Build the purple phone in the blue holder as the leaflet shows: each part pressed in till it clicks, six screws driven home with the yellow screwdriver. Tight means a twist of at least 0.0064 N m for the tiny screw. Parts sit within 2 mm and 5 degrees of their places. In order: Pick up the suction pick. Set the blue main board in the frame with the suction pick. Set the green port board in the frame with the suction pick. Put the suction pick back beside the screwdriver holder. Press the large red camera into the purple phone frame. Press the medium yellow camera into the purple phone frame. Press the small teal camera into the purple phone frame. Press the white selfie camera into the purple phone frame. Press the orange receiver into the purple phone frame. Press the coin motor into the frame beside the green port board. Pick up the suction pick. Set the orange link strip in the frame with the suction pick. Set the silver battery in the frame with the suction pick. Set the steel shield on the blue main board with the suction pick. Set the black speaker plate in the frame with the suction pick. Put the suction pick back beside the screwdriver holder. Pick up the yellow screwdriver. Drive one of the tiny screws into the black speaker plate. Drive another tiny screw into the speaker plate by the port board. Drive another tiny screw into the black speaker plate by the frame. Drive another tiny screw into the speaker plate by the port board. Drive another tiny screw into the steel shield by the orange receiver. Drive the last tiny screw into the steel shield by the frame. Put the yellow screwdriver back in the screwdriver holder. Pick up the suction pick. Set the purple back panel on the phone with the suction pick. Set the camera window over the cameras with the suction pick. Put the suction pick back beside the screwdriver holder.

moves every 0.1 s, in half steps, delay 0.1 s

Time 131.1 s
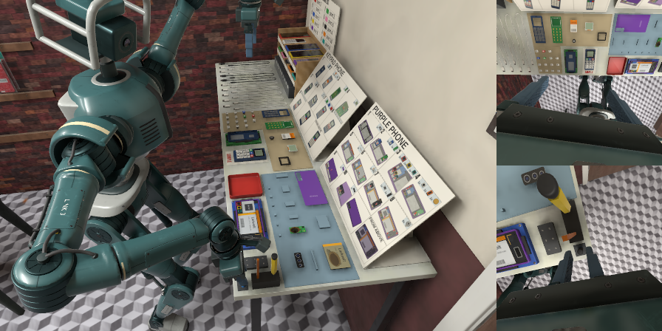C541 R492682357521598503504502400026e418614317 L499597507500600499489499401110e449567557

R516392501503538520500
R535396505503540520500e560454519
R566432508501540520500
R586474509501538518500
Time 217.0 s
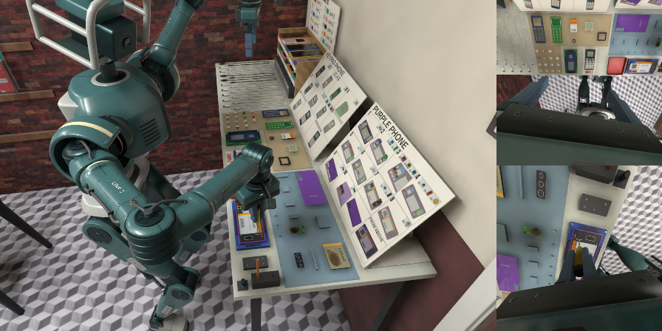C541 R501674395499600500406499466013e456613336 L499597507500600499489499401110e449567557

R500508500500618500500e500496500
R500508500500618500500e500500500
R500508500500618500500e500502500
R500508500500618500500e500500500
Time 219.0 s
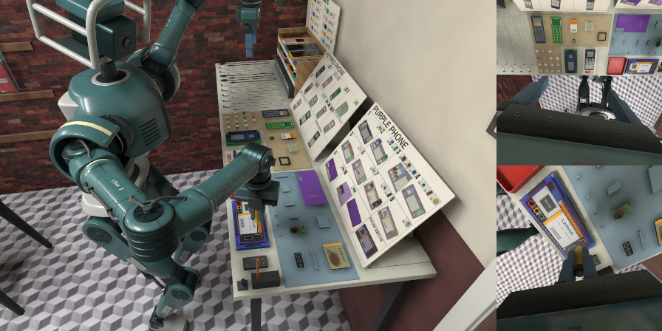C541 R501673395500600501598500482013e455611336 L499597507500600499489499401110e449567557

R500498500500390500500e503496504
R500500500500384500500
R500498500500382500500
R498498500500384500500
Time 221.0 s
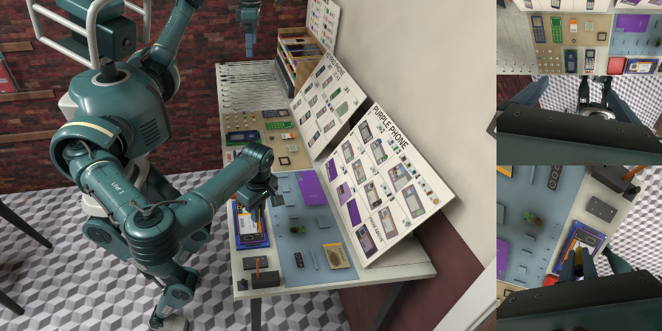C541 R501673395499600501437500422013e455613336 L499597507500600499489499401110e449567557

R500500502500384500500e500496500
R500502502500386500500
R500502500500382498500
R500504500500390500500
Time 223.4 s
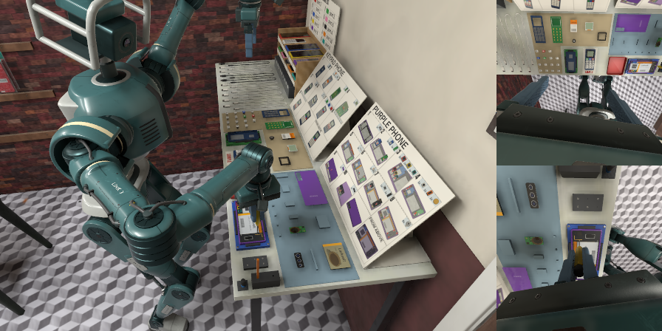C541 R501674394500600500401500487013e455613336 L499597507500600499489499401110e449566557

R498508500500618500500
R500508500500618502500
R500508500502618502500e500500500
R500508500500618500500e500498500
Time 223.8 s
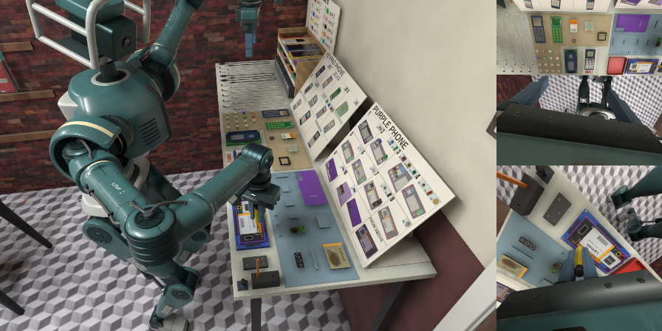C541 R501674394499600500424499565013e455613336 L499597507500600499489499401110e449566557

R498508502500620500500e500498500
R500508502500616500500e500498500
R500508500500616500500e500500500
R500508500500620500500e500502500
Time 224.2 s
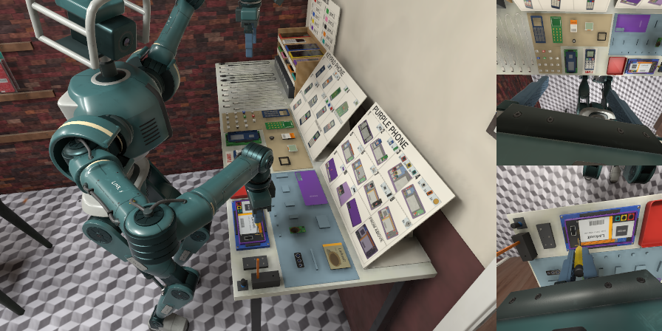C541 R501674395499600500499500600013e455612336 L499597507500600499489499401110e449567557

R500508500500618500500
R500508500500618500500
R502508500500618500500
R502508500500620500500e500498500
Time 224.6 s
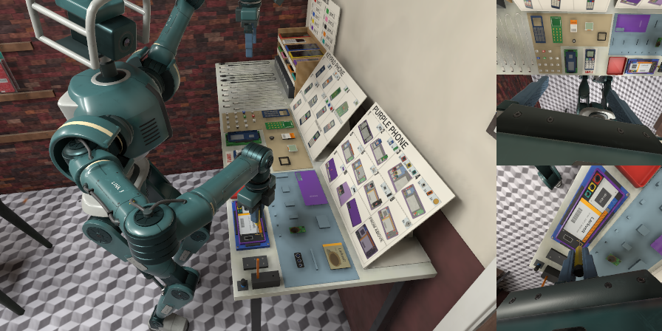C541 R501674395499600500568500574013e455613336 L499597507500600499489499401110e449567557

R502508500500618500500e503494504
R502508500500618500500e503496504
R502508500500610500500
R500502500500570500500
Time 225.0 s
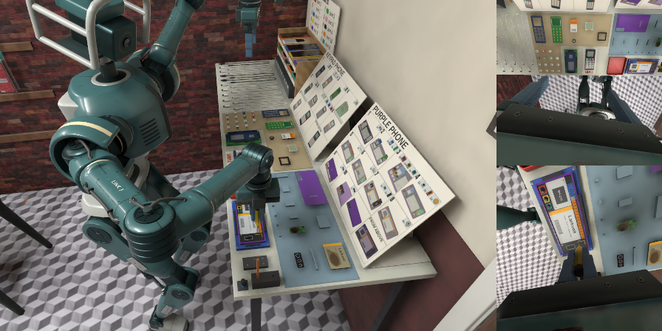C541 R501674395499600501600501497013e455612336 L499597507500600499489499401110e449567557

R500496500500520500500
R500494500500460500500
R500494500500412500500
R500498500500388500500
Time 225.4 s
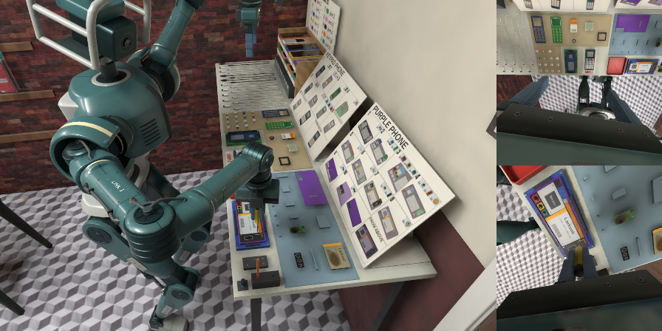C541 R501673395499600500600501510013e455612336 L499597507500600499489499401110e449567557

R500500500500384500500e500496500
R500500500500384498500
R498500500502384498500
R498502498500382500500
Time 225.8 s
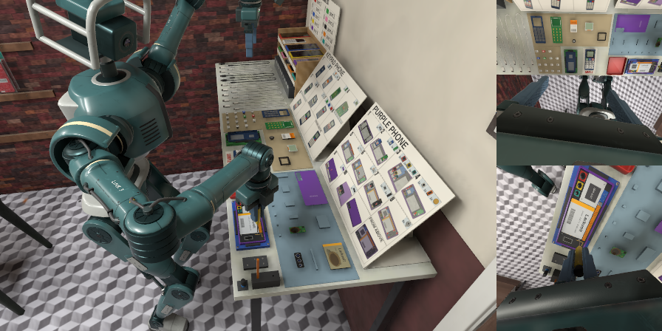C541 R501673395500600500567500574013e455611336 L499597507500600499489499401110e449567557

R500500498500384500500
R500500500500384500500
R500500500500384500500e500498500
R500500500500382500500
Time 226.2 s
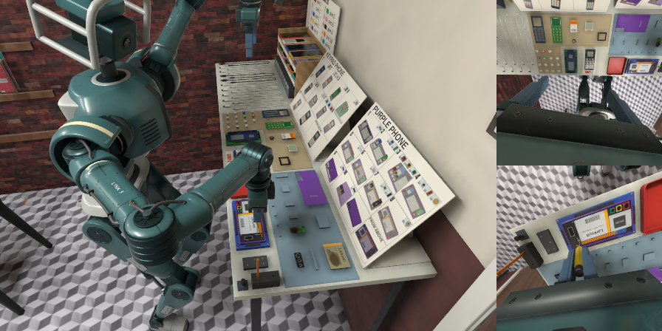C541 R501673395499600500477499597013e455613336 L499597507500600499489499401110e449567557

R502500500500384500500
R500502498500386500500
R500500498500384500500
R500500500500384500500e500500500
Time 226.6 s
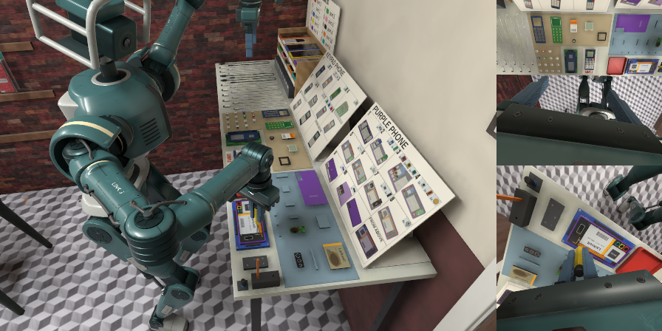C541 R501673394500600500412500547013e455614336 L499597507500600499489499401110e449567557

R500500500500382500500
R502500500500384500500
R502500500500384500500
R500500500500384500500e500500500
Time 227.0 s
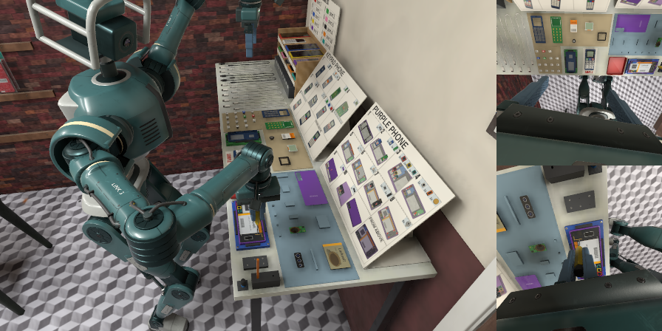C541 R501673394500600500407500464013e455614336 L499597507500600499489499401110e449567557

R500500500500382500500
R500500500500382500500
R500500502500384500500
R500500502500386500500e500498500
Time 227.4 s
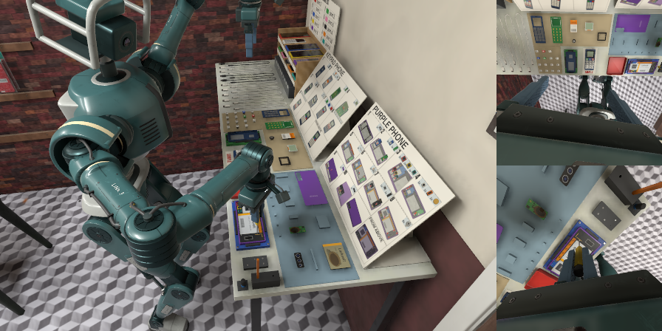C541 R501673394500600500466500406013e455615335 L499597507500600499489499401110e449566557

R500502502500384500500
R500502500500384500500
R500504500500392500500
R500504500500432500500
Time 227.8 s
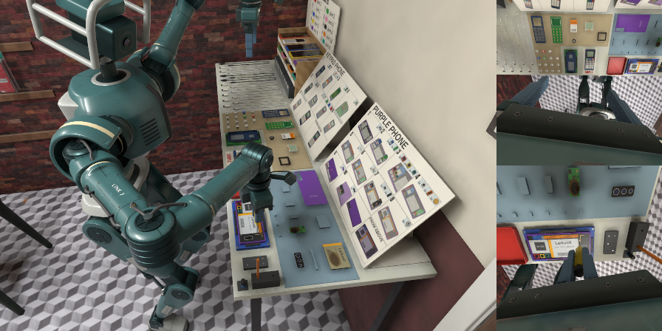C541 R501673395500600501546501411013e455615335 L499597507500600499489499401110e449567557

R500504500500472500500
R500506500
R500508500
hold
hold
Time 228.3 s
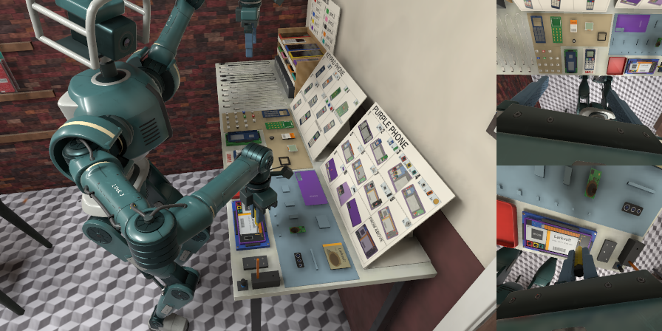C541 R501674395500600501557501418013e455615336 L499597507500600499489499401110e449567557

hold
hold
hold
hold
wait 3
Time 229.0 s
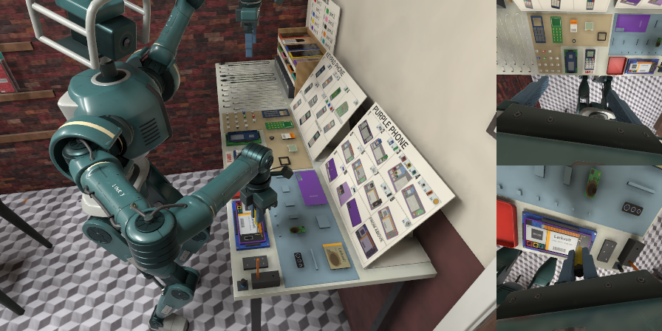C541 R501674395500600501557501418013e455615336 L499597507500600499489499401110e449567557

hold
hold
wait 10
R500508500500548500500e500498500
R500508500500594500500e500498500
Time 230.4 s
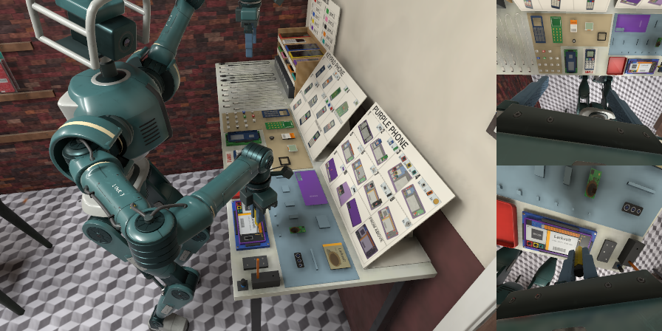C541 R501674395500600501554501416013e455615336 L499597507500600499489499401110e449567557

R500508498500614500500e498498498
R500508498500616500500
R500508498500618502500
R500508498500616502500
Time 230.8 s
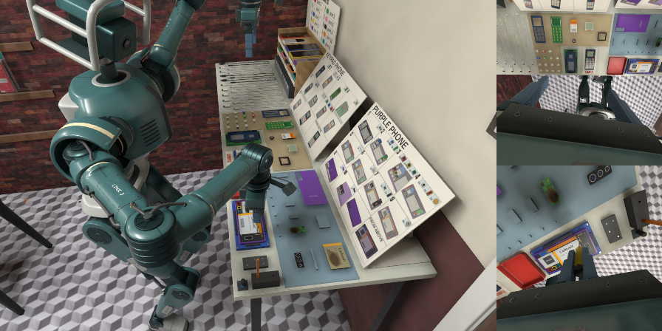C541 R501674395500600500466500406013e455615336 L499597507500600499489499401110e448567557

R500508498500618500500e500498500
R500508498500616500500e500498500
R500508498500618500500e500500500
R500508498500618500500
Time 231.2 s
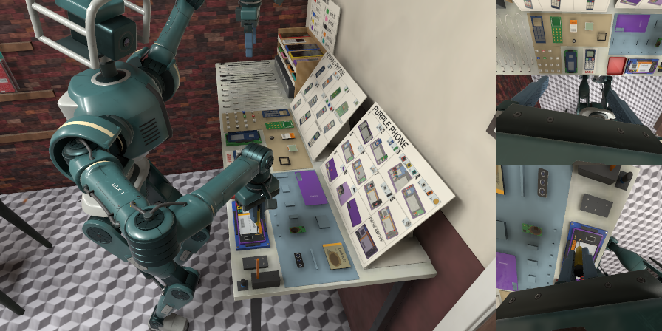C541 R501674395500600500412500453013e455614336 L499597507500600499489499401110e449566557

R498508500500618500500
R498508500500616500500
R498508500500616500500e498496498
R500508500500618502500
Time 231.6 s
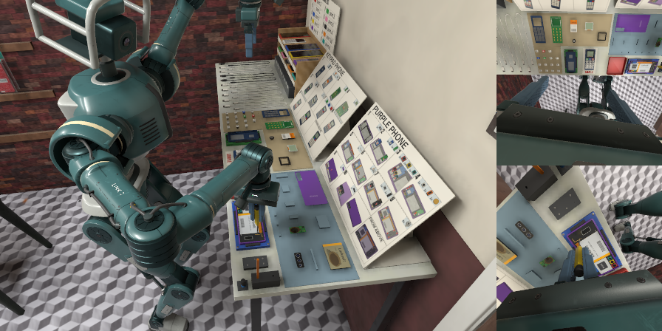C541 R501674395500600500411500545013e455614336 L499597507500600499489499401110e449567557

R500508500500616502500
R498508500500616500500
R498508500500616500500
R500508500500618500500e500496500
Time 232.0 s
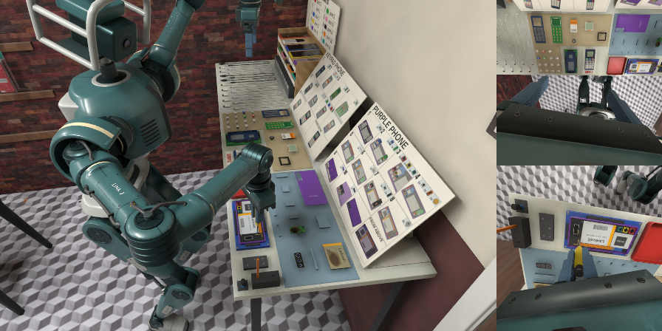C541 R501674395500600500473500596013e455614336 L499597507500600499489499401110e448567557

R500508500500616502500
R500508500500618500500
R500508500500618500500
R500508500500616500500
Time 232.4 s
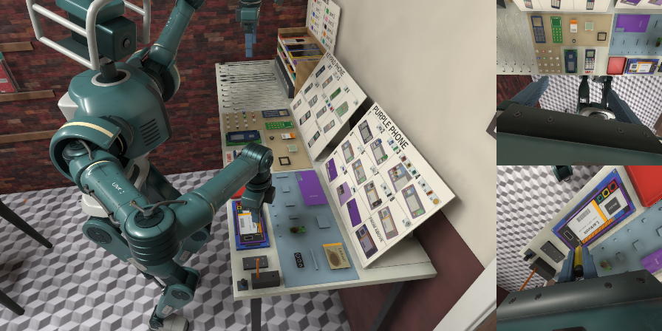C541 R501674395500600500545500589013e455613336 L499597507500600499489499401110e449567557

R500508500500616502500e500496500
R500508500500618500500
R500508500500616500500
R500508500500610500500
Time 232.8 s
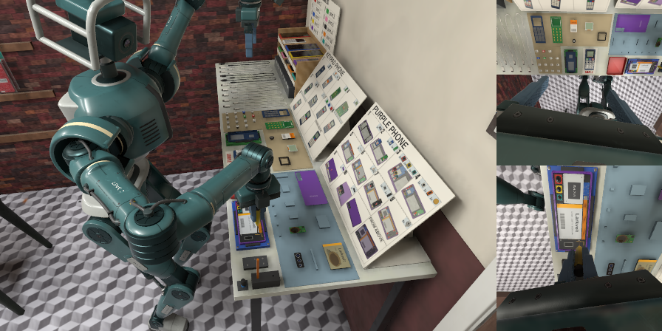C541 R501674395500600500599500516013e455613336 L499597507500600499489499401110e449567557

R500502500502570502500
R500498500500520502500
R500496500500462500500
R500494500500416500500
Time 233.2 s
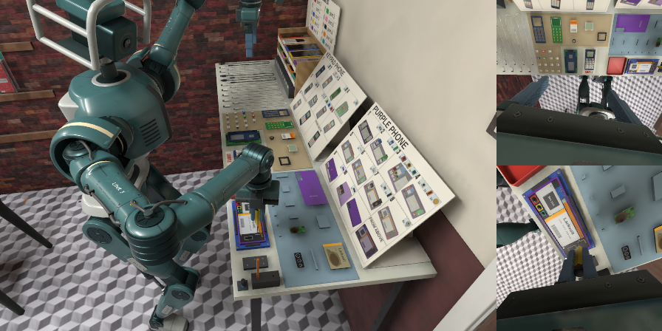C541 R501673395499600500600501498013e456613336 L499597507500600499489499401110e449567557

R498496498500394500500e498494498
R500496500500390500500
R500496500500390500500
R500496500500398500500
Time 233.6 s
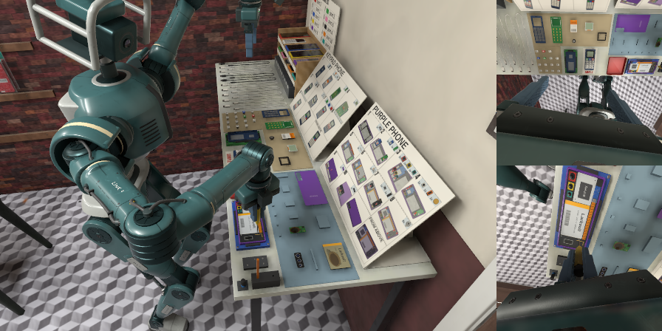C541 R501672395499600500578500562013e455612336 L499597507500600499489499401110e449567557

R500498498500434500500
hold
R500500500502496500500
hold
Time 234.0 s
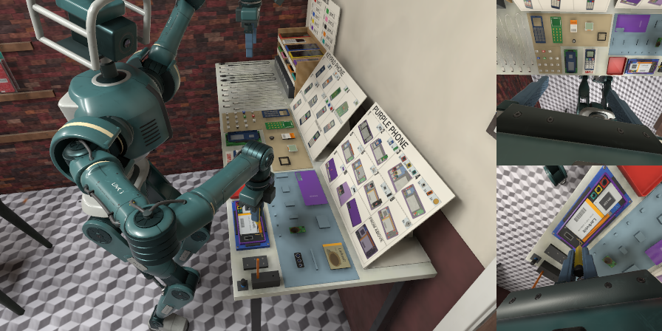C541 R501672395499600501548500588013e455613336 L499597507500600499489499401110e449567557

R498500500500500500500
hold
R500500500
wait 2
R500506500
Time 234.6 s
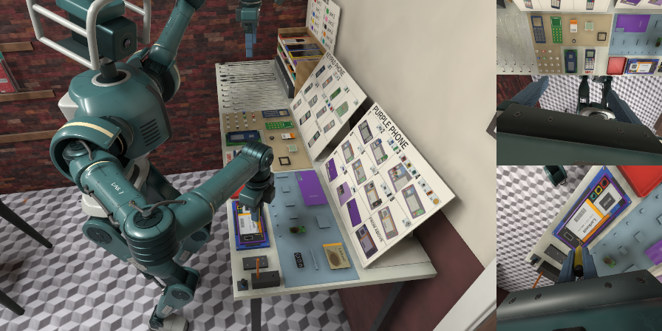C541 R501672395499600501548500588013e455613336 L499597507500600499489499401110e449567557

R500510500
R500512500
R500508500
R500506500
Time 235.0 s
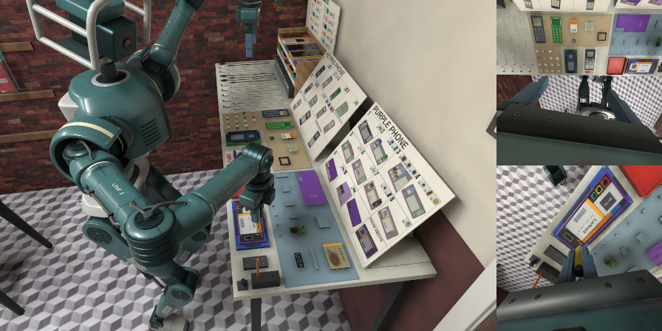C541 R501674395499600501548500588013e455614336 L499597507500600499489499401110e449567557

R500510498
hold
hold
hold
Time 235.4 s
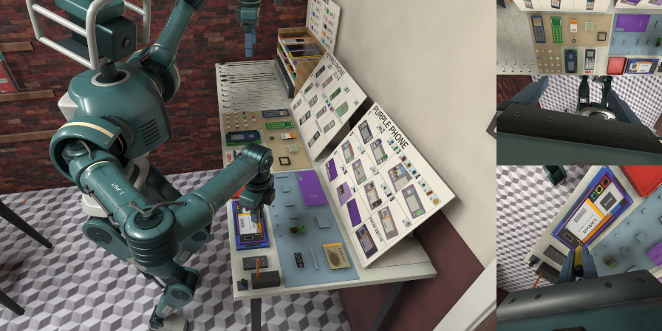C541 R501674395500600501548500588013e455614336 L499597507500600499489499401110e449567557

hold
hold
hold
hold
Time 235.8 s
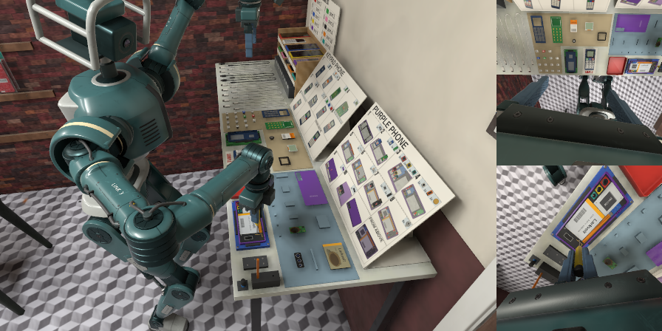C541 R501674395499600501548500588013e455614336 L499597507500600499489499401110e449567557

R500510500500544500500
R502510502500590500500e502498502
R502510502500610500500e505496505
R502510502500612500500
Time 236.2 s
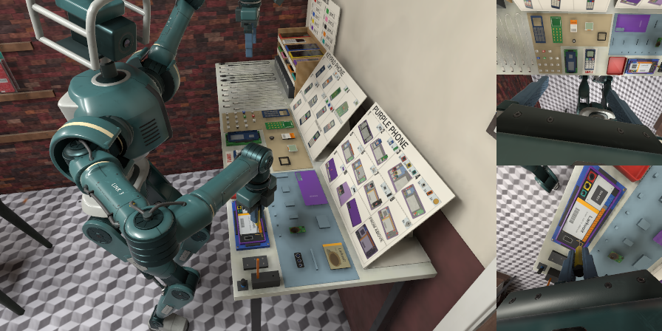C541 R501674395500600501573500569013e455614336 L499597507500600499489499401110e449567557

R502510500500612500500
R502510500502606500500
R500510500502568500500
R500510500500526500500
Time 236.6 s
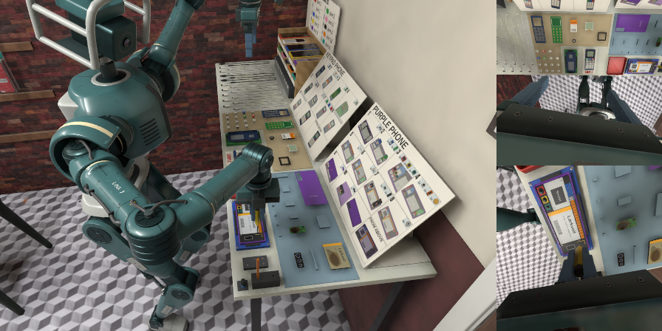C541 R501674395500600500599500490013e455613336 L499597507500600499489499401110e449567557

R500504500
R500498500
R500492500
R500490500
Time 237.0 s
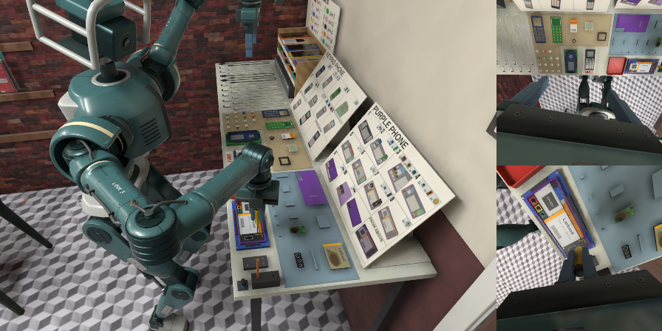C541 R501674395499600500599501485013e456613336 L499597507500600499489499401110e449567557

R500492500
hold
hold
hold
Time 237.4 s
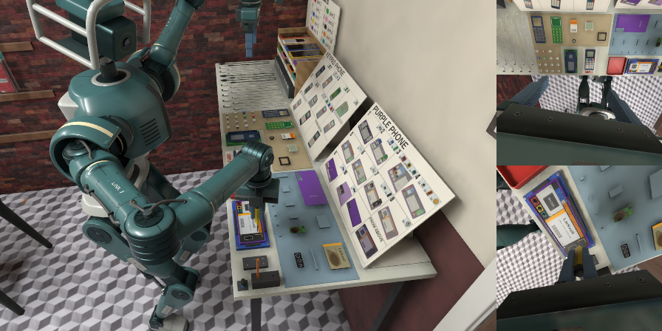C541 R501672395500600500599500485013e455613336 L499597507500600499489499401110e449567557

hold
R500502500500454500500
R500502500500406500500e500498500
R500504498500388500500
R500504500500388500500
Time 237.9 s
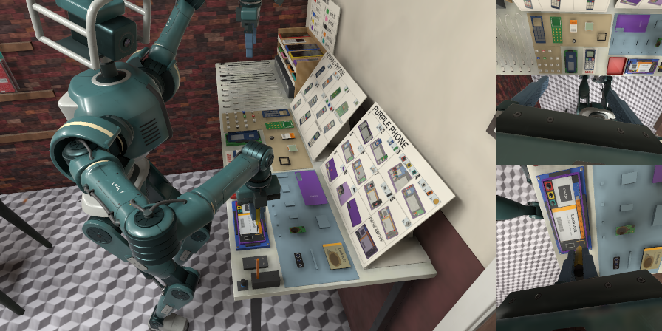C541 R501673395500600500593500538013e455613336 L499597507500600499489499401110e449567557

R498506500500388500500
R500504500500394500500
R500504498500434500500
R500506500500474500500
